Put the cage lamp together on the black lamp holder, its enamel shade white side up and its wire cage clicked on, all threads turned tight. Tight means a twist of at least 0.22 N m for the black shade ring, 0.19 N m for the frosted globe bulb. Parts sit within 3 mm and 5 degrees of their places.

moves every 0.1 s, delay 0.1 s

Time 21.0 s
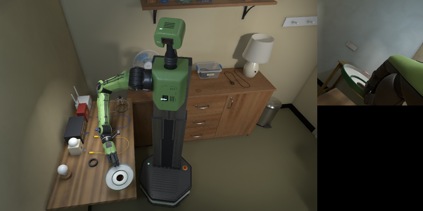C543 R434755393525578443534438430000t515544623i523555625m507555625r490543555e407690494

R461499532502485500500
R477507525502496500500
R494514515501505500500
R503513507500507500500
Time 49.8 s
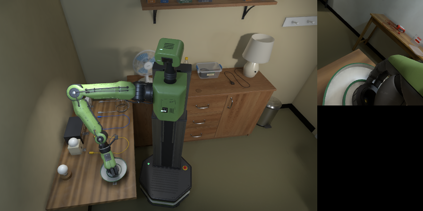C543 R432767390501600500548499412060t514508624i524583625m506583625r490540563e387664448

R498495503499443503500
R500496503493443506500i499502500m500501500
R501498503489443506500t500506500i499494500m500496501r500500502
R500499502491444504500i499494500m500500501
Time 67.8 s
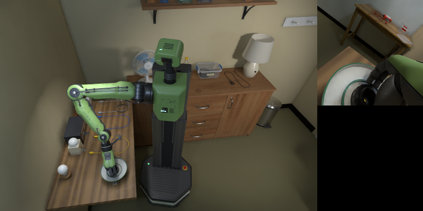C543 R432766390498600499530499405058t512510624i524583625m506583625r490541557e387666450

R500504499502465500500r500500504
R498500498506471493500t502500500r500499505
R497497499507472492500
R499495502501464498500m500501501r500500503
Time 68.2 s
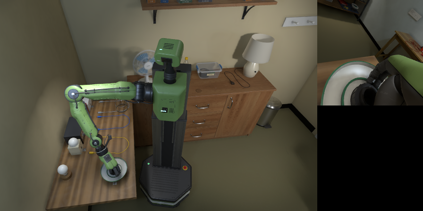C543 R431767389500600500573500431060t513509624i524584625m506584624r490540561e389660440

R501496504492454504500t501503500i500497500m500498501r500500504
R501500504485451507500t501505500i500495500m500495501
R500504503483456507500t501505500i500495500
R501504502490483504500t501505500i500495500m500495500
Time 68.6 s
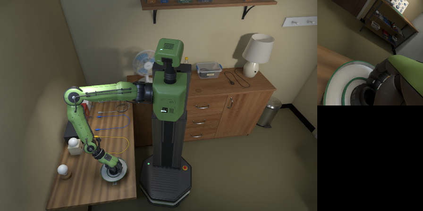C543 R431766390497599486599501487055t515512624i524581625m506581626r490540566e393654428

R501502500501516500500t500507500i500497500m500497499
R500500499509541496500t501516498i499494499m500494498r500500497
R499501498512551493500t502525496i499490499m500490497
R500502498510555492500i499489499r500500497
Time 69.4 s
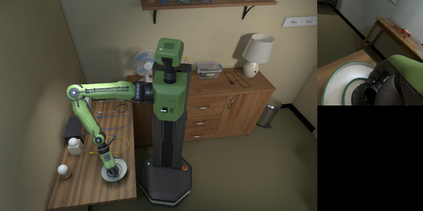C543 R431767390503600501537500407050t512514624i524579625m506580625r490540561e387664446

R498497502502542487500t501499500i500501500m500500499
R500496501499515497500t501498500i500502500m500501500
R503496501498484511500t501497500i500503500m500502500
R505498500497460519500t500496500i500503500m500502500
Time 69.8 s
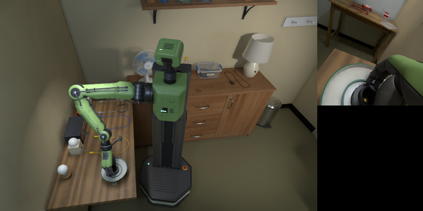C543 R431766390512599499498499400055t513512624i525582625m506582625r490540562e386669454

R505502499496450519500t500497500m500502500
R502504498497454509500
R499504498502465499500t501499500r500500502
R498501499506472494500t501500500
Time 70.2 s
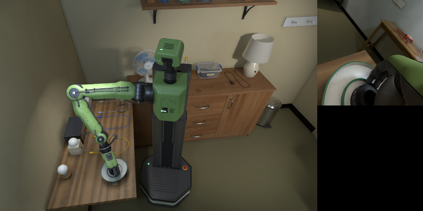C543 R432767390494600496558500418061t513509624i524585625m506584625r490540562e387664447

R497498501507473493500
R498496503501464498500
R500496503493453505500t501503500i499497500m500498500r500500502
R501500503486450508500t501506500i499495500m500495500
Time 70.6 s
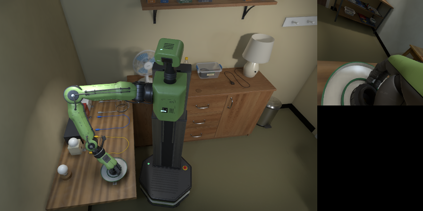C543 R431766390500600498588499453060t514509624i524585625m506584625r490540564e390657435

R501504503483456507500i499495500
R500504502490484503500t500505500i500495500m500495500
R500502500501516499500t500504500i500499500m500499500
R500500498509540495500t500513499i500496499m500496499r500500498
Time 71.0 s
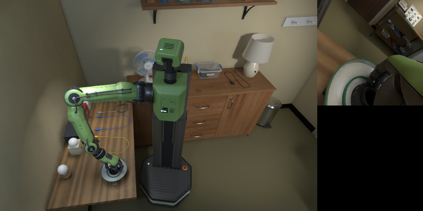C543 R431767390497598481600502493053t515512624i524580625m506580625r490540566e393654427

R500501497512551493500t502522497i499491499m500491498r500500497
R500503497510555492500t502524496i499489499m500489498
R500503498507556493500t502524496i499488499m500488498r500500497
R499502499505557493500r500500497
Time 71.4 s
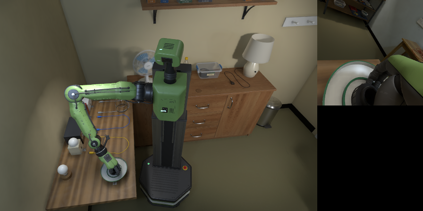C543 R431767390499600498571500429051t514513624i524579625m506579624r490540563e389659439

R498500500504556491500t503521497i499491499m500491499
R497498501503550488500t502509499i499496499m500496499r500500501
R497498502502542487500t501499500i500501500m500500499r500500502
R499497501500515497500t501498500i500502500m500501500
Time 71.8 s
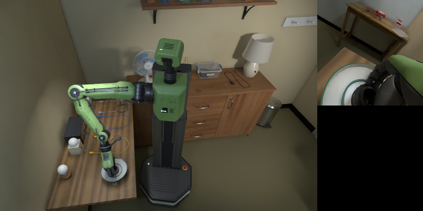C543 R431767390513599501504500400052t514513624i524580625m506581625r490540561e387667451

R502496500499484512500t500496500i500502500m500502500
R505499499497460519500t500496500i499502500m500502500
R505502499495451519500
R503503500496463512500i500501500
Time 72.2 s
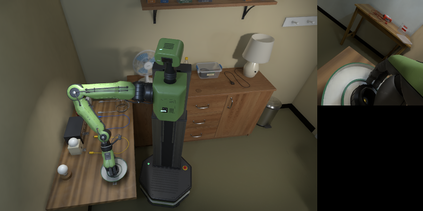C543 R432766390495600497538499408059t514509624i524583626m506584625r490540563e387665449

R500501501498483505500i500502500r500500502
R500500501
Rt501500500m500501501r500500503
hold
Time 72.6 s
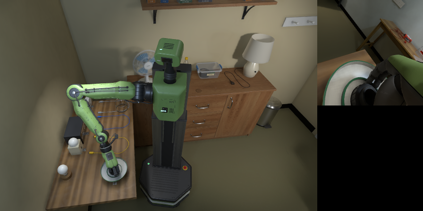C543 R432766390491599494552500415061t514508624i524585626m506584625r490540564e387665448

R500502498502492498500
R499502498504481495500
R498500498506475492500
R498497500507473492500
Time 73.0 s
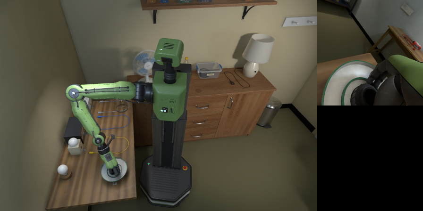C543 R432767390496600497566500424061t515509624i524584626m506585626r490540566e388662444

R499496502502464498500
R500496503492453505500t500503500i500498500m500497500
R501500503485450507500t500506500i500495500m500495500
R501504503483455507500m500495500
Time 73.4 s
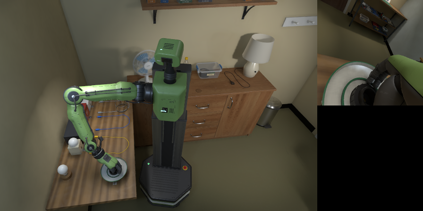C543 R431766390498600493596500471059t515510624i524584626m506584626r490540566e392655431

R500504502488471504500t500505500i500495500m500494500
R500501501494488502500t500502500i500499500m500499499
R500500501t499512499i499495500m500495499r500500498
Rt499521497i499491499m500491498r500500497
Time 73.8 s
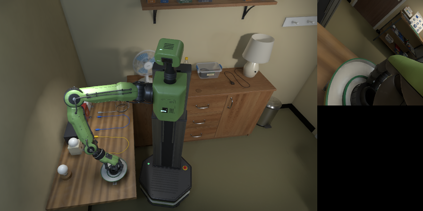C543 R431767390498597478600503505053t517512624i524581626m506581625r490540565e394654426

Rt499526495i499488498m500488497
R500500500500503500500t499526495r500500497
R501500500500507500500t499527495i499486498m500486497r500500497
R501500499502513499500
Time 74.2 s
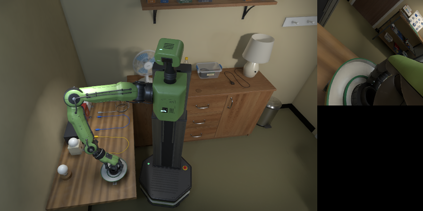C543 R431767390498598478600503502051t516514624i524580625m506580625r490540562e394654426

R501500499504519498500i499487498r500500497
R500500498505522498500t504528494
R500499497505522498500
R500499497504516499500t509528495i498489499r500501498
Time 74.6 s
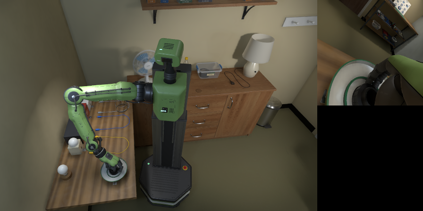C543 R431767391496599484597501477050t510514624i525578625m507580625r490540559e391656431

hold
Rt510528495m498486497r500501498
hold
R499500499500502500500
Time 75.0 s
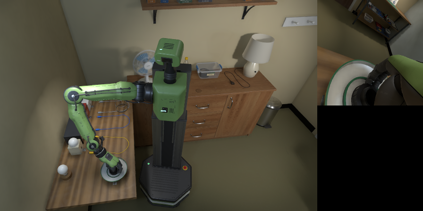C543 R431767390495599487595501468050t512513624i525578626m507580625r490542557e391657433

R499500498503512498500t509528494i497489498r500502499
R499500497506525496500
R499501498507534495500
R499502498506536495500
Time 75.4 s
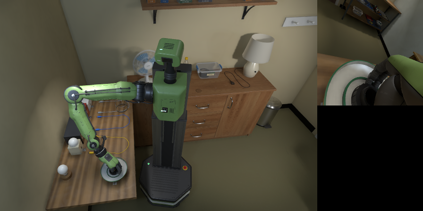C543 R431767390496600494586500449050t512514624i525578626m507580625r490543556e390657435

R499502498503526497500t511528494
R498502498501513498500t514528494i497489498
Rt517528494
hold
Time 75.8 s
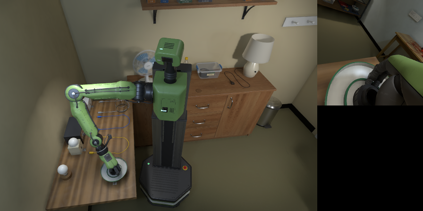C543 R432767391500600499570499428049t508514624i525577625m507581625r490544555e388661441

Rt516524496i497491499m498487498
Rt507510499i498496499m499494499
Rt499500500i500501500m500501500
Rt499498500i500502500m500502500
R498501498t499497500i500503500m500503500
Rt500497500i500503500m500503500
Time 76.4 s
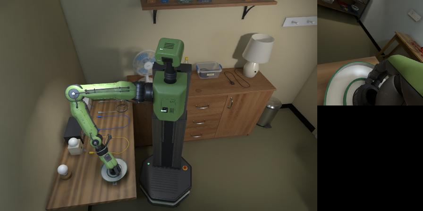C543 R432767390499600499569499428054t509512624i526580625m508583625r490544555e388661442

Rt502496500i499504500m500504500r500498504
Rt505497500i498503500m499501500r500497506
Rt507496501m499499500r500498507
R500500499501496499500t507497501r500499506
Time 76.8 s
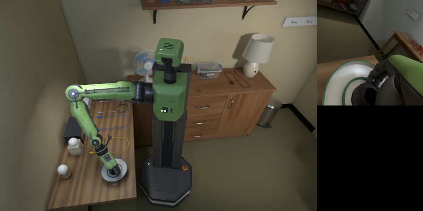C543 R431767390499600499568499427059t510511624i525584625m507586625r490542559e388661442

R500498499501489498500t505495500i500502500m499501500
R500494499501478497500t504490500i500506500m500505500r500499503
R499488500501469496500t503490500
R498484499501463496500t500494500m500504500r500500501
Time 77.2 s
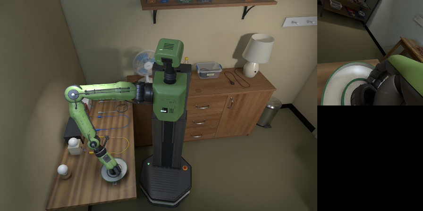C543 R431766390502600500579498438065t517507624i524587625m506587625r490540565e389659437

R496482497499461497500t498500500
R485481485494471500500t497503500
R472482471488486504500
R461489465482505508500
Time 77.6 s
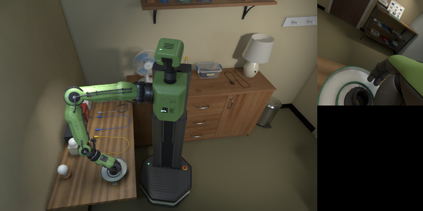C543 R429759387505600499598495483073t516502625i524590625m506590625r490540566e395651424

R457498466480521510500
R458506474480530511500
R461511482482533513500
R465512491484534513500
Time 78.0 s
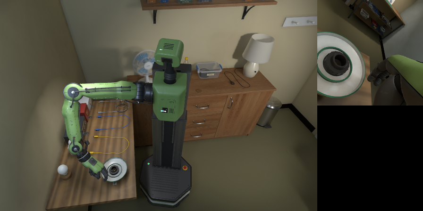C543 R412757373489596474593501464072t515503625i524590625m506590625r490540566e391654436

R468510498486533513500
R469506504487533513500
R469502509488533513500
R469498512489533512500
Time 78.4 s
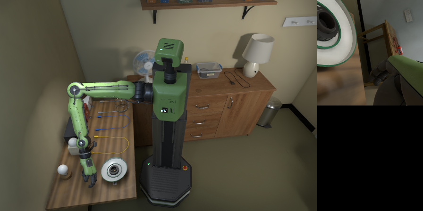C543 R396761370458585467566504425072t515503625i524590625m506590625r490540566e386667454

R469495514491534511500
R468491515493536511500
R467488514495537510500
R467486512497538508500
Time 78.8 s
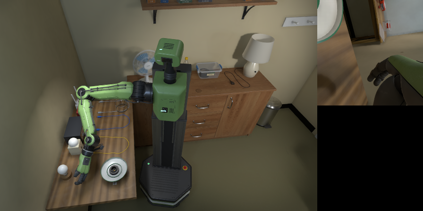C543 R382758376433572484523500403072t515503625i524590625m506590625r490540566e389687469

R467485510500538505500
R472485506501531503500
R479486504502522501500
R487490503501513501500
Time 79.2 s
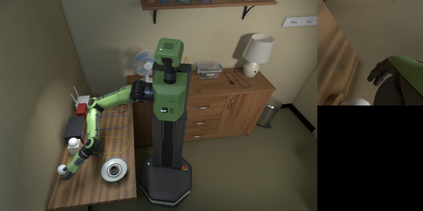C543 R369753382428567519473498404072t515503625i524590625m506590625r490540566e398712469

hold
R498497502
hold
Rt500502500i500497500m500498500
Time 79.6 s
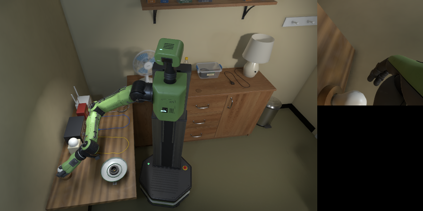C543 R366751383430566528462499408072t515503625i524590625m506590625r490540566e399714465

R496505500500501499500t500503500i500498500
R491511502501502499500t500501500i500498500
R487516504t500503500i500498500m500498500
R486517506500499500500t500510500i499494500m500495499r500500498
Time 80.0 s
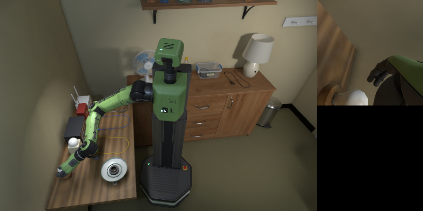C543 R363754384432567530460500408068t515505625i524588625m506589625r490540566e400715465

R487517506500496500500t500501500i500499500m500499500r500500501
R489515505500495500500i500501500r500500501
R493510503r500500501
hold
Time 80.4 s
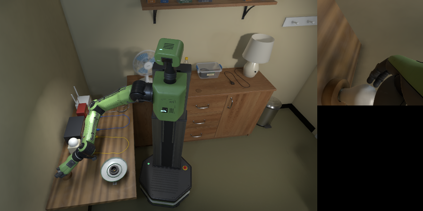C543 R359760386431567527464500407063t515508625i524586625m506587625r490540566e399713468

hold
Rt500502500i500497500m500497500
Rt500511500i500489500m500489500
Rt500512500i500488500m500488500
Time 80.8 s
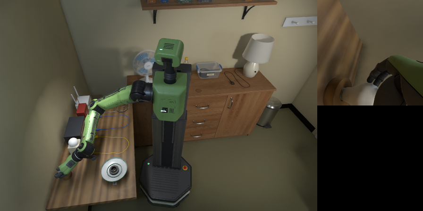C543 R358761386430567526465500406059t515509625i524583625m506584625r490540566e399713469

R500500500t500501500i500499500m500497500
Rt500503500i500499500m500500499r500500499
Rt501510499i499495500m500498499r500500497
Rt501518497i499490499m500492498
